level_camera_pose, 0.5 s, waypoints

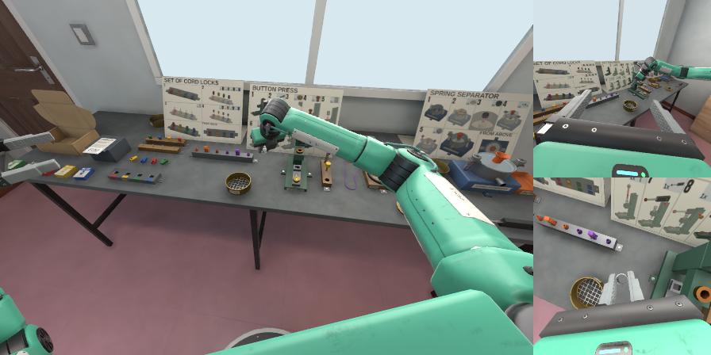R -10 446 614, -17 88 44, 93 0 36, 21. L -483 259 348, 76 7 64, 64 7 -76, 110. Camera 587, 0 70 71, 100 0 0
R497611403483588544593500536021 L379565337576507564564507424110

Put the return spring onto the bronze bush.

R525601400483589543593500537000
